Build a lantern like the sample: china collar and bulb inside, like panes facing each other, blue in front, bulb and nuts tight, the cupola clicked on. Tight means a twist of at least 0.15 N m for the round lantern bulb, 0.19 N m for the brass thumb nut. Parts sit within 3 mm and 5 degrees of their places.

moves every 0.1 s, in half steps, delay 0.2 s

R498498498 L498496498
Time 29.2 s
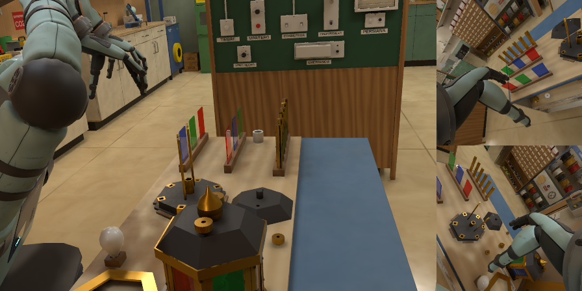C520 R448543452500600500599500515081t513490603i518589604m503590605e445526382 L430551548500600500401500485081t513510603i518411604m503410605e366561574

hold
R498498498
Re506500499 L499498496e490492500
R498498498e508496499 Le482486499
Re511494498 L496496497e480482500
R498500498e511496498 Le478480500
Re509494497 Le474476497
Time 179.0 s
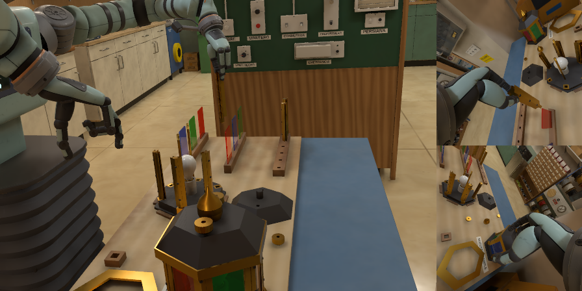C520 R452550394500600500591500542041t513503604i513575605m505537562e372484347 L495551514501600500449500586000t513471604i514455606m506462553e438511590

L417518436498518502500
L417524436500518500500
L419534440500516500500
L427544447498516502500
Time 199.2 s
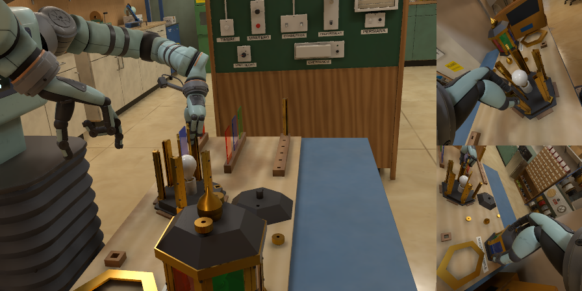C520 R452550394500600500591500542041t513503604i513575605m505537562e372484347 L477586494479597492463500593003t512475605i514455606m506462553e442537583

Lt500506500i499485499m500501503
Lt500501500i500497499m500502504
Lt500498500m499500505
hold
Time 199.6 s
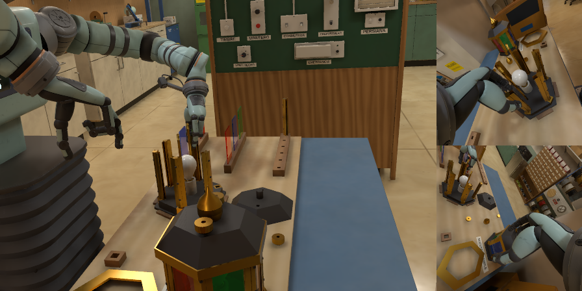C520 R453550394500600500591500542041t513503604i513575605m505537562e372484347 L477586494479597492463500593019t512482604i512438605m506463557e442537583

L498484502m500500502
L498462502t500499500m500500501
L507450513502492498500i500501500
L525456534503480493500
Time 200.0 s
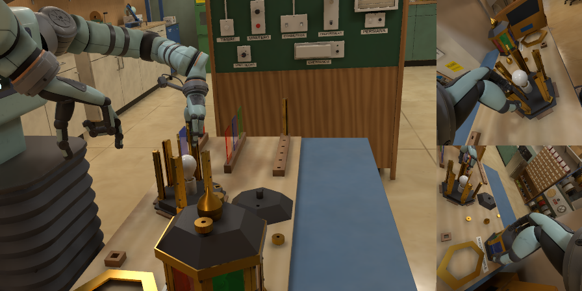C520 R453550394500600500591500542041t513503604i513575605m505537562e372484347 L477585494479597491463500593016t512481604i512440605m505464562e442536583

L543466553502470491500
L548478560505466493500
L550486562507466493500
L550488562506466491500
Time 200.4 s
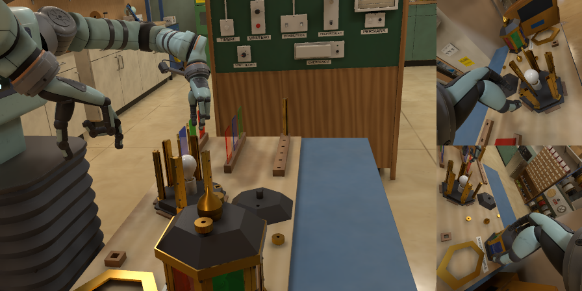C520 R452550394500600500591500542041t513503604i513575605m505537562e372484347 L483576501484598490450500587015t512480604i512441605m505464562e439529587

L550490562506466491500
L550492562509466492500
L550494560509464492500
L552496561509464492500
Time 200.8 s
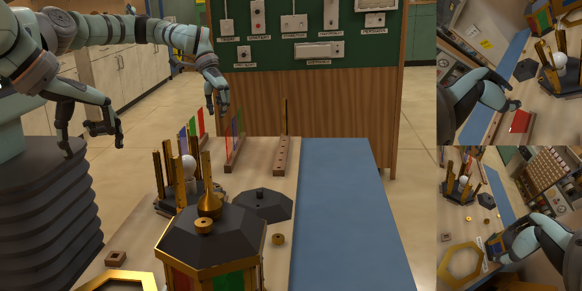C520 R453550394500600500591500542041t513503604i513575605m505537562e372484347 L494574515492599492430500571015t512480604i512441605m505464562e435524592

L552496561509464494500
L552496561509464494500
L552496561511464494500
L552496561511464494500
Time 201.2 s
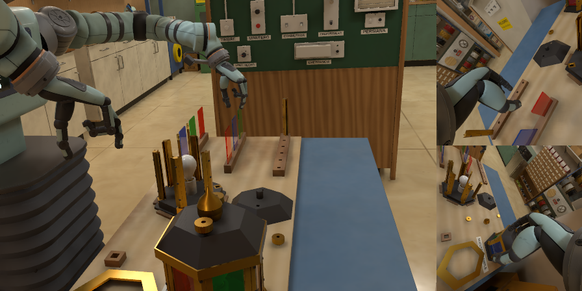C520 R452550394500600500591500542041t513503604i513575605m505537562e372484347 L506573528498600497413500550015t512480604i512441605m505464562e434522593

L552498561511464496500
L552502561512464498500
L554502559512464498500
L554502559512464498500
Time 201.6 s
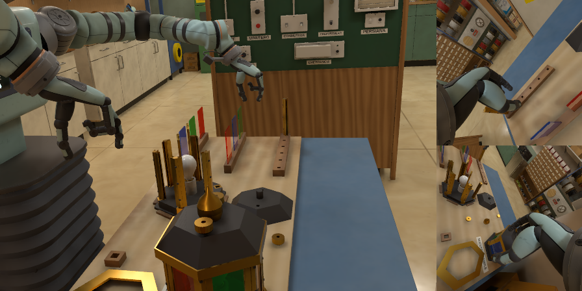C520 R453550394500600500591500542041t513503604i513575605m505537562e372484347 L519573542501600504403500524015t512480604i512441605m505464562e437522591

L552502559512466498500
L552504559512466498500
L552508559512466500500
L554512557510466500500
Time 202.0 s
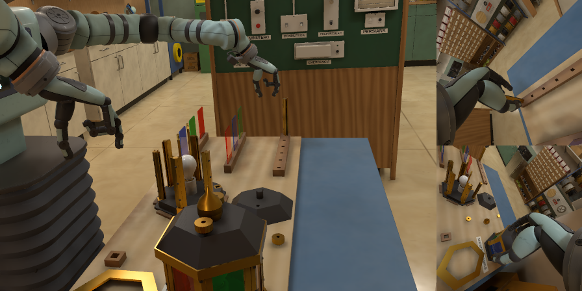C520 R453550394500600500591500542041t513503604i513575605m505537562e372484347 L531574556499599512400500498015t512480604i512441605m505464562e442524586

L543520547510470500500
L531532533508478500500
L516538519506488499500
L505538505
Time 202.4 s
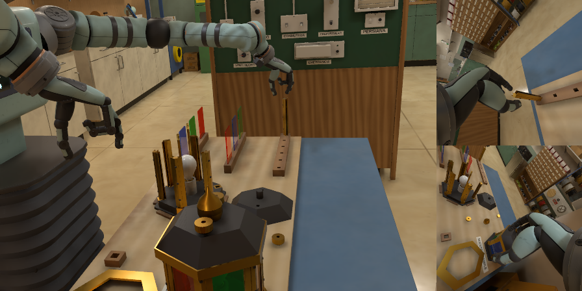C520 R453550394500600500591500542041t513503604i513575605m505537562e372484347 L542578568495598517404500473015t512480604i512441605m505464562e450527576

L498528500
L498512498
hold
hold
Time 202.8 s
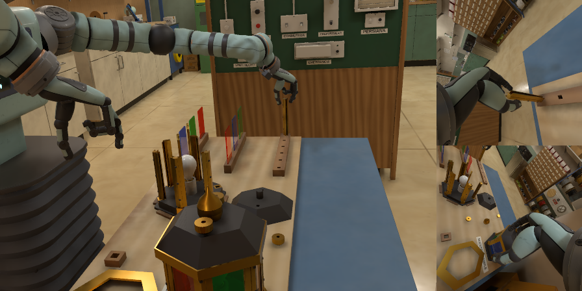C520 R453550394500600500591500542041t513503604i513575605m505537562e372484347 L545586571494598519405500468015t512480604i512441605m505464562e453531571

hold
hold
L498496498500500502500t500498500i500503500
L500498498500498502500t500495500i500505500
Li500505500
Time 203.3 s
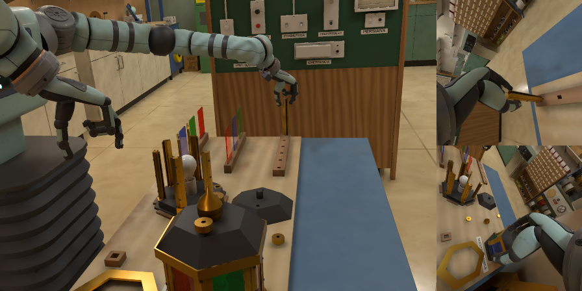C520 R453550394500600500591500542041t513503604i513575605m505537562e372484347 L545586571494598520405500468015t512480604i512441605m505464562e453532571

Lt500496500i500505500
Lt500496500i500505500
Lt500496500i501505500
Lt500496500i501506500
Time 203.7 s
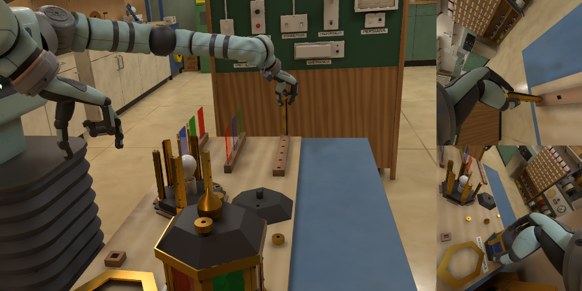C520 R453550394500600500591500542041t513503604i513575605m505537562e372484347 L545587571493598520406500467007t513475604i513447605m505464562e453532569

Lt500496500i501505500
Lt500496500i500506500
Lt500499499i500502499
Lt501495498i501506497m500500499
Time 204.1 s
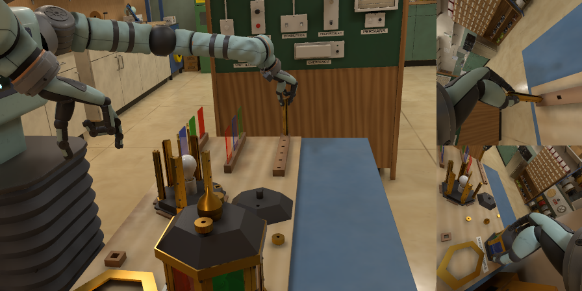C520 R453550394500600500591500542041t513503604i513575605m505537562e372484347 L545587571493598520406500467001t513471605i514452606m505464562e453532569

Lt501491497i502509496m500500497
Lt501490497
Lm500500497
Lm500500497
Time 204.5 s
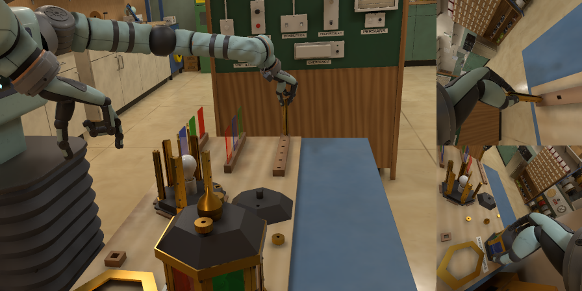C520 R453550394500600500591500542041t513503604i513575605m505537562e372484347 L545587571493598520406500467000t513470604i514454605m505464560e453532569

hold
L496494499i501509497m500500497
hold
hold
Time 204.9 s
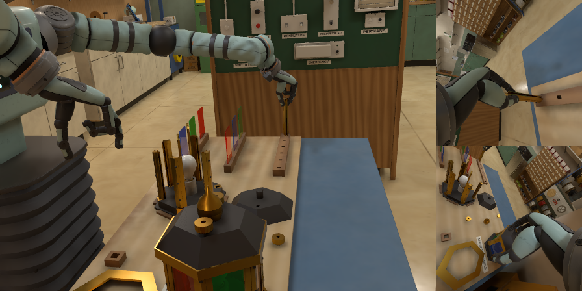C520 R453550394500600500591500542041t513503604i513575605m505537562e372484347 L545587571493598520406500467000t513470604i514453605m505464557e453532569

Lm500500498
hold
hold
L498482498m500499499
L498466498e502480502
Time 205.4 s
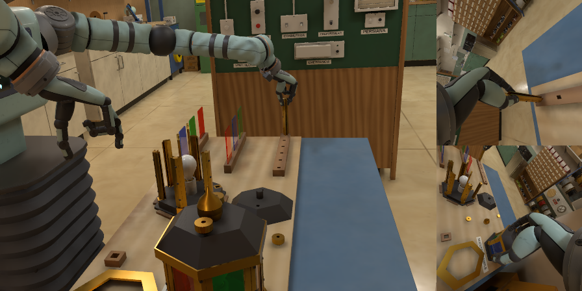C520 R453550394500600500591500542041t513503604i513575605m505537562e372484347 L545586571493598520406500467000t513470604i514454605m505463554e453532570

L495456497500502500500
L490454492500508500500
L484460479498518500500
L478464468498528500500
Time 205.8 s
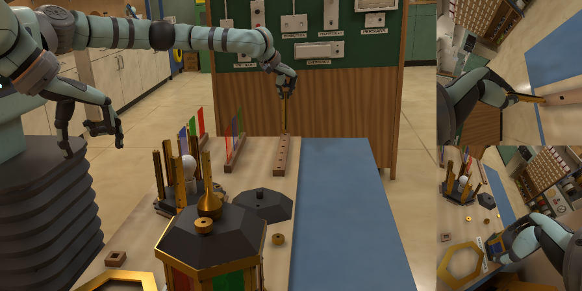C520 R453550394500600500591500542041t513503604i513575605m505537562e372484347 L545580570493598520405500469000t513470604i514454605m505462553e453528571

L473472462500534500500
L470478459500536500500
L469482457498536500500
L470486459498536502500
